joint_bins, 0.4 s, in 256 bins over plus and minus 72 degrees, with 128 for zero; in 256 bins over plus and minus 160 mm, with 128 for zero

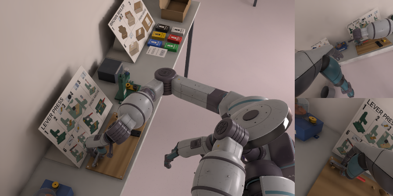R joints 112 39 -72 109 45 -96 78, 797 -111 32, 0 -1 -100, 96 -28 1, 8, tips 22 43 153, 30 73 154, 6 71 155. L joints 161 45 -63 141 110 -107 99, 391 88 346, 0 0 -100, -100 0 0, 119, tips 21 14 152, 30 -130 154, 6 -130 154. Torso joints 279. Base. Camera 497 734 1460, 4 -65 -76, -100 -6 -1

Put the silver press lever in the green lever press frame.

128 128 128 128 128 128 128 0 128 131 127 128 126 128 128 127 128 128 128 128 128 128 128 128 255 128 128 128 128 128 128 128 128 128 128 128 128 128
